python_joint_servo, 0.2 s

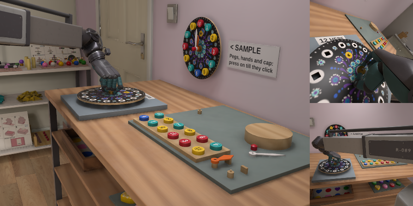R joints -36 81 256 -34 -95 112, 680 329 42, 0 1 -100, 26 -97 0, 4, tips 18 30 104, 19 65 105, 7 32 70, -8 29 64, -17 31 56. Torso joints 705. Base. Camera 137 -738 350, 55 79 -27, 82 -57 2
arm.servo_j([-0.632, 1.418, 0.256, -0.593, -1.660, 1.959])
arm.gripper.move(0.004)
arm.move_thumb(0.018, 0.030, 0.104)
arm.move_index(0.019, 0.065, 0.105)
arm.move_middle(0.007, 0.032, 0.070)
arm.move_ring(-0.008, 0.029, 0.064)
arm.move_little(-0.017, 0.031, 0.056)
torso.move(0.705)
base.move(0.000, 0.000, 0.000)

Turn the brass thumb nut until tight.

arm.servo_j([-0.610, 1.424, 0.298, -0.484, -1.861, 2.257])
arm.gripper.move(0.000)
arm.move_thumb(0.019, 0.038, 0.101)
arm.move_index(0.020, 0.055, 0.101)
arm.move_ring(-0.008, 0.028, 0.064)
arm.move_little(-0.016, 0.031, 0.058)
